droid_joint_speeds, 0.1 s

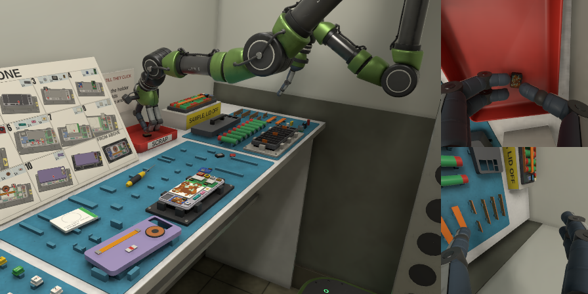R joints 0 -8 130 0 -112 0, 502 -220 177, 76 0 -64, 64 0 76, 126, tips 0 -75 146, 12 74 147, -12 74 147. L joints 0 33 52 15 -47 157, 725 199 21, 0 0 -100, 96 -29 0, 11, tips 0 15 129, 12 -14 131, -12 -14 131. Torso joints 685. Base. Camera -71 1110 425, 47 -81 -35, -86 -52 6

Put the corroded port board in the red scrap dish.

[0.00, 0.00, 0.01, 0.00, 0.00, 0.00, 0.00, 0.000, 0.000, 0.000, 0.000, 0.000, 0.000, 0.000, 0.000, 0.000, 0.16, -0.43, 1.09, -0.05, -0.57, 0.07, 0.90, 0.000, 0.000, 0.000, 0.000, 0.000, 0.000, 0.000, 0.000, 0.000, 0.000, 0.000, 0.000, 0.00]
